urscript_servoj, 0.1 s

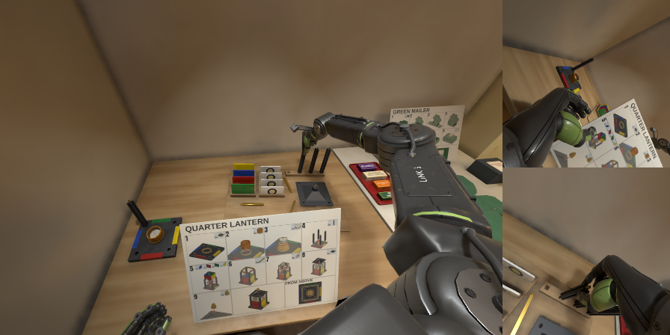R joints 88 55 -113 47 89 -36 28, 609 -573 161, 1 0 -100, 89 -46 0, 2, tips 15 33 124, 16 56 125, 6 44 71, -10 40 63, -21 39 57. L joints -48 11 -4 125 118 -22 -12, 272 99 151, 42 -90 8, -88 -39 26, 26, tips 15 -27 124, 21 -67 125, 4 -67 126, -12 -68 122, -27 -70 109. Torso joints 465. Base. Camera 96 -40 681, 67 -34 -67, -45 -89 0
servoj([1.5277, 0.9624, -1.9672, 0.8282, 1.5485, -0.6327, 0.4962]) # right
rq_move(249) # right
set_thumb([0.015, 0.033, 0.124]) # right
set_index([0.016, 0.056, 0.125]) # right
set_middle([0.006, 0.044, 0.071]) # right
set_ring([-0.010, 0.040, 0.063]) # right
set_little([-0.021, 0.039, 0.057]) # right
servoj([-0.8457, 0.1891, -0.0665, 2.1737, 2.0668, -0.3789, -0.2168]) # left
rq_move(187) # left
set_thumb([0.015, -0.027, 0.124]) # left
set_index([0.021, -0.067, 0.125]) # left
set_middle([0.004, -0.067, 0.126]) # left
set_ring([-0.012, -0.068, 0.122]) # left
set_little([-0.027, -0.070, 0.109]) # left
set_torso([0.465])
set_base([0.000, 0.000, 0.0000])

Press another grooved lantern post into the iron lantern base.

servoj([1.5556, 0.9739, -1.9630, 0.8478, 1.5354, -0.6595, 0.4993]) # right
rq_move(255) # right
set_thumb([0.019, 0.063, 0.111]) # right
set_index([0.022, 0.029, 0.111]) # right
set_middle([0.006, 0.044, 0.068]) # right
set_ring([-0.010, 0.040, 0.060]) # right
set_little([-0.020, 0.039, 0.055]) # right
servoj([-0.8461, 0.1888, -0.0659, 2.1736, 2.0674, -0.3798, -0.2173]) # left
set_index([0.021, -0.067, 0.126]) # left
set_ring([-0.012, -0.067, 0.122]) # left
set_base([0.000, 0.000, -0.0002])
